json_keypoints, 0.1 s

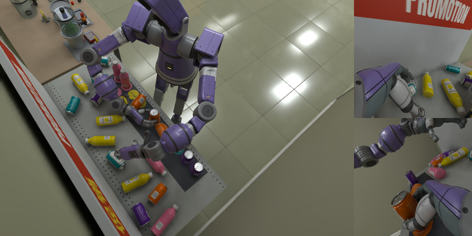R 313 31 55, -60 72 -35, 76 65 4, 52, tips 16 11 125, 21 78 126, 4 78 125, -13 75 121. L 564 13 175, -38 -48 -79, -78 62 0, 77, tips 15 0 125, 21 -93 126, 4 -93 125, -12 -93 122. Base. Camera 785 315 1214, -41 -12 -90, -42 91 7
{"right": {"points": [384.8, -55.6, 96.5, 285.8, 7.8, 53.2, 340.6, 54.6, 56.4], "thumb": [15.9, 10.7, 124.5], "index": [21.3, 78.0, 125.6], "middle": [4.0, 77.6, 125.4], "ring": [-12.8, 74.6, 121.4]}, "left": {"points": [609.5, 69.7, 270.2, 526.0, 42.8, 174.9, 602.3, -17.7, 174.9], "thumb": [15.3, -0.4, 124.6], "index": [21.0, -92.6, 125.7], "middle": [3.6, -92.8, 124.8], "ring": [-12.2, -93.4, 121.8]}, "base": [0.0, 0.0, 0.000]}

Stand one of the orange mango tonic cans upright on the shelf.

{"right": {"points": [385.3, -55.2, 96.6, 285.3, 7.1, 53.3, 341.0, 55.2, 56.5], "thumb": [14.7, 9.6, 124.5], "index": [21.3, 79.6, 125.6], "middle": [4.0, 79.2, 125.5], "ring": [-12.8, 75.6, 121.4]}, "left": {"points": [618.3, 89.1, 275.5, 541.8, 55.9, 176.4, 624.3, 3.5, 178.4], "thumb": [14.7, -0.5, 123.7], "index": [21.0, -92.2, 124.8], "middle": [3.6, -93.0, 124.8], "ring": [-12.2, -93.6, 121.8]}, "base": [0.1, 0.2, 0.000]}
